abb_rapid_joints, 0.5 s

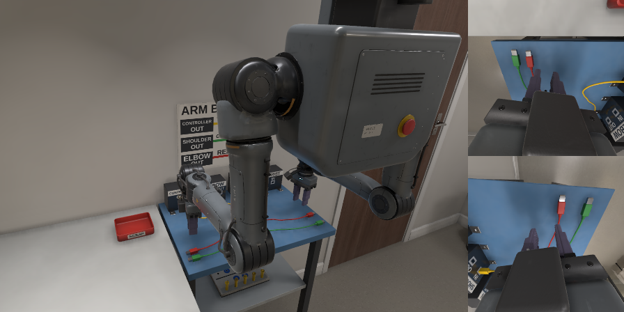R joints -11 -1 -1 106 -8 -95 85, 369 -223 71, 0 0 -100, -97 -25 0, 36. L joints -14 -1 3 109 -6 -95 82, 352 252 73, 0 0 -100, 98 -18 0, 23. Torso joints 672. Base. Camera -455 511 723, 82 -41 -40, -43 -90 5
T_ROB_R: MoveAbsJ [-10.8,-0.7,-1.1,106.2,-8.4,-95.2,85.2], vmax, fine, tool0;
T_ROB_R: g_MoveTo 36.0;
T_ROB_L: MoveAbsJ [-13.7,-1.2,2.9,109.1,-6.0,-95.5,82.4], vmax, fine, tool0;
T_ROB_L: g_MoveTo 23.0;
Set_torso [672.4];
Set_base [0.0,0.0,0.0];

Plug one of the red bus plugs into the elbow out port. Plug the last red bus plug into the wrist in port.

T_ROB_R: MoveAbsJ [-16.0,-1.0,2.9,108.5,-4.5,-92.6,88.3], vmax, fine, tool0;
T_ROB_L: MoveAbsJ [-20.3,-0.8,2.3,111.9,-0.3,-91.6,90.6], vmax, fine, tool0;
